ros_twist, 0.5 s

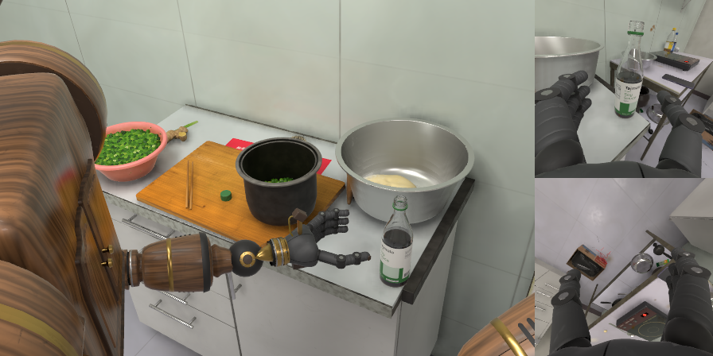R 699 -236 275, 0 0 -100, 0 100 0, 126, tips 0 -75 145, 23 74 147, 0 74 147, -23 74 147. L 578 304 141, 100 4 -7, 4 -100 1, 100, tips 0 60 145, 23 -58 147, 0 -58 147, -23 -58 147. Camera 287 -490 915, 12 80 -58, 97 -21 -8

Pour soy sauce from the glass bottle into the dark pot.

right_twist: {linear: {x: 0.000, y: 0.000, z: 0.000}, angular: {x: 0.00, y: 0.00, z: 0.00}}
right_gripper: {position: 0.126}
right_thumb: {thumb_x: 0.000, thumb_y: 0.000, thumb_z: 0.000}
right_index: {index_x: 0.000, index_y: 0.000, index_z: 0.000}
right_middle: {middle_x: 0.000, middle_y: 0.000, middle_z: 0.000}
right_ring: {ring_x: 0.000, ring_y: 0.000, ring_z: 0.000}
left_twist: {linear: {x: -0.024, y: -0.059, z: -0.021}, angular: {x: 0.04, y: -0.13, z: 0.22}}
left_gripper: {position: 0.100}
left_thumb: {thumb_x: 0.000, thumb_y: 0.000, thumb_z: 0.000}
left_index: {index_x: 0.000, index_y: 0.000, index_z: 0.000}
left_middle: {middle_x: 0.000, middle_y: 0.000, middle_z: 0.000}
left_ring: {ring_x: 0.000, ring_y: 0.000, ring_z: 0.000}
